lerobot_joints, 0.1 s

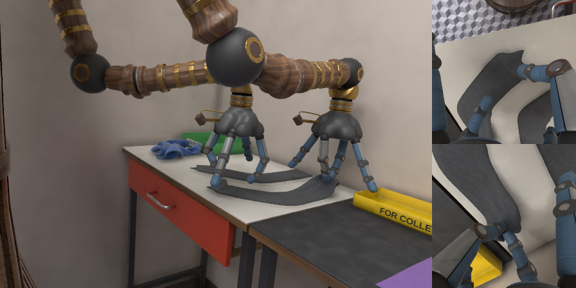R joints 24 32 -33 69 17 -98 0, 736 -290 854, -5 -1 -100, 99 11 -5, 0, tips 0 -9 180, 124 0 174, 0 10 180, -124 0 174. L joints -46 17 2 86 0 -103 -12, 493 -169 849, 0 0 -100, -55 84 1, 72, tips 0 46 178, 144 0 160, 0 -46 179, -145 0 158. Torso joints 521. Base. Camera -59 -829 1096, 58 79 -19, 81 -58 8
{"right_j1.pos": 23.6, "right_j2.pos": 31.8, "right_j3.pos": -33.0, "right_j4.pos": 68.7, "right_j5.pos": 16.7, "right_j6.pos": -98.5, "right_j7.pos": 0.5, "right_grip.pos": 0, "right_thumb_x.pos": 0.0, "right_thumb_y.pos": -8.5, "right_thumb_z.pos": 180.3, "right_index_x.pos": 123.8, "right_index_y.pos": 0.0, "right_index_z.pos": 174.2, "right_middle_x.pos": -0.1, "right_middle_y.pos": 10.5, "right_middle_z.pos": 180.2, "right_ring_x.pos": -123.9, "right_ring_y.pos": 0.0, "right_ring_z.pos": 174.2, "left_j1.pos": -46.2, "left_j2.pos": 16.7, "left_j3.pos": 1.6, "left_j4.pos": 86.2, "left_j5.pos": -0.5, "left_j6.pos": -103.0, "left_j7.pos": -12.1, "left_grip.pos": 37, "left_thumb_x.pos": 0.0, "left_thumb_y.pos": 46.0, "left_thumb_z.pos": 178.5, "left_index_x.pos": 143.7, "left_index_y.pos": 0.0, "left_index_z.pos": 159.7, "left_middle_x.pos": -0.5, "left_middle_y.pos": -45.8, "left_middle_z.pos": 179.3, "left_ring_x.pos": -145.4, "left_ring_y.pos": 0.0, "left_ring_z.pos": 158.2, "t1.pos": 521.0, "forward.pos": 0.0, "left.pos": 0.0, "turn_left.pos": 0.0}

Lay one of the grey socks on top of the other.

{"right_j1.pos": 23.6, "right_j2.pos": 31.8, "right_j3.pos": -33.0, "right_j4.pos": 68.7, "right_j5.pos": 16.7, "right_j6.pos": -98.5, "right_j7.pos": 0.5, "right_grip.pos": 0, "right_thumb_x.pos": 0.0, "right_thumb_y.pos": 18.1, "right_thumb_z.pos": 162.2, "right_index_x.pos": 128.9, "right_index_y.pos": 0.0, "right_index_z.pos": 170.2, "right_middle_x.pos": 0.0, "right_middle_y.pos": -25.5, "right_middle_z.pos": 153.1, "right_ring_x.pos": -128.9, "right_ring_y.pos": 0.0, "right_ring_z.pos": 170.2, "left_j1.pos": -46.2, "left_j2.pos": 16.7, "left_j3.pos": 1.7, "left_j4.pos": 86.1, "left_j5.pos": -0.3, "left_j6.pos": -102.5, "left_j7.pos": -11.7, "left_grip.pos": 36, "left_thumb_x.pos": 0.0, "left_thumb_y.pos": 45.0, "left_thumb_z.pos": 178.5, "left_index_x.pos": 146.5, "left_index_y.pos": 0.0, "left_index_z.pos": 156.8, "left_middle_x.pos": -0.5, "left_middle_y.pos": -45.8, "left_middle_z.pos": 178.3, "left_ring_x.pos": -146.4, "left_ring_y.pos": 0.0, "left_ring_z.pos": 157.8, "t1.pos": 521.0, "forward.pos": -0.1, "left.pos": 0.2, "turn_left.pos": 0.0}
